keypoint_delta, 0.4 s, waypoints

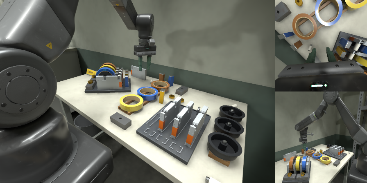R 40 215 699, 0 100 -1, -93 0 -38, 36. Base. Camera 331, 0 46 89, 100 -1 0

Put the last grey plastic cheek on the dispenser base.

R467511638487499520515499480
